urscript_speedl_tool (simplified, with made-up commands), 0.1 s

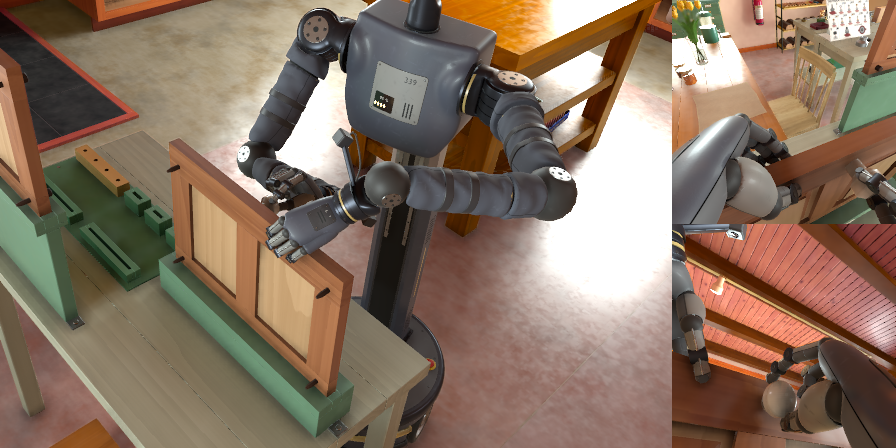R -42 826 1008, -70 2 -71, -20 -96 17, 11, tips -4 29 125, 33 64 125, 6 45 69, -10 42 62, -22 41 56. L -12 813 915, -36 81 46, 79 0 62, 19, tips 15 -29 124, 20 -64 125, 4 -63 125, -12 -63 121, -28 -61 110. Base. Camera 1194, 6 65 76, 100 -10 0

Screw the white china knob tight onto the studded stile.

right: speedl(in_tool([0.000, 0.000, 0.000, 0.00, 0.00, 0.00]), a=5)
right: rq_move(255)
right: set_thumb([0.045, -0.019, 0.011])
right: set_index([0.000, 0.000, 0.000])
right: set_middle([0.000, 0.000, 0.000])
right: set_ring([0.000, 0.000, 0.000])
right: set_little([0.000, 0.000, 0.000])
left: speedl(in_tool([0.000, 0.000, 0.000, 0.00, 0.00, 0.00]), a=5)
left: rq_move(243)
left: set_thumb([0.000, 0.000, 0.000])
left: set_index([0.000, 0.000, 0.000])
left: set_middle([0.000, 0.000, 0.000])
left: set_ring([0.000, 0.000, 0.000])
left: set_little([0.000, 0.000, 0.000])
set_base([0.000, 0.000, 0.00])
